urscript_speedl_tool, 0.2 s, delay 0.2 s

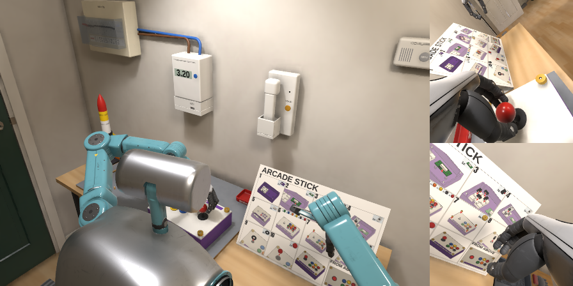R 318 639 604, 0 100 0, 80 0 61, 25, tips 15 27 124, 24 67 126, 6 67 125. L -53 719 880, -1 100 1, -94 -1 34, 37, tips 15 -21 124, 24 -73 125, 6 -73 125. Base. Camera 842, 0 46 89, 100 1 0

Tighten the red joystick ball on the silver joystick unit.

speedl(in_tool([0.000, 0.000, 0.000, 0.00, 0.00, 0.00]), a=5) # right
rq_move(190) # right
set_thumb([0.000, 0.000, 0.000]) # right
set_index([0.000, 0.000, 0.000]) # right
set_middle([0.000, 0.000, 0.000]) # right
speedl(in_tool([0.002, -0.002, 0.002, 0.01, 0.02, -1.72]), a=5) # left
rq_move(158) # left
set_thumb([0.000, 0.000, 0.000]) # left
set_index([0.000, 0.000, 0.000]) # left
set_middle([0.000, 0.000, 0.000]) # left
set_base([0.000, 0.000, 0.00])
